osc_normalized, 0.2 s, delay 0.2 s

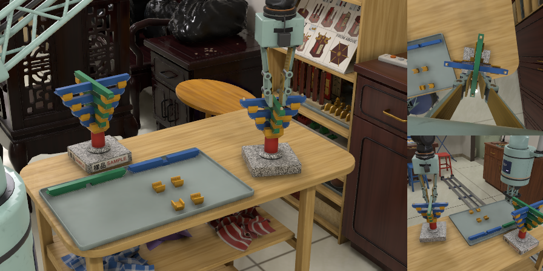R 965 348 236, 0 0 -100, 93 -36 0, 24. Base. Camera -79 -1015 923, 46 78 -43, 86 -51 -1

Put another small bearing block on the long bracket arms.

[-0.188, 0.031, 0.082, 0.001, -0.002, 0.027, 0.54, 0.000, 0.000, 0.000]
